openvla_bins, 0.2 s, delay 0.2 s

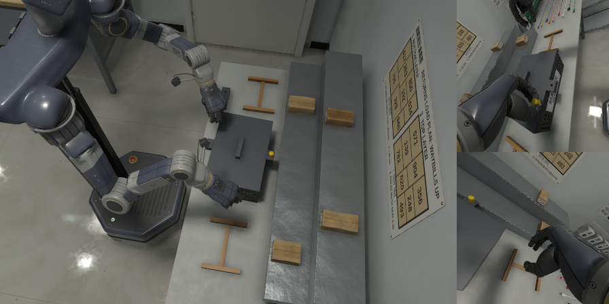R -9 143 1151, 1 45 89, 97 23 -12, 33, tips 14 23 125, 24 71 125, 6 70 125, -10 40 66, -21 39 60. L -62 -132 1341, -1 47 88, -51 -76 40, 9, tips 16 -35 124, 23 -59 125, 6 -59 125, -10 -42 56, -22 -42 51. Base. Camera 1312, 0 -47 -88

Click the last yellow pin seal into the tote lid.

128 128 128 128 128 128 87 128 128 128 128 128 128 128 128 128 128 128 128 128 128 128 125 147 128 128 128 128 0 128 128 128 128 128 128 128 128 128 128 128 128 128 128 128 128 128 128
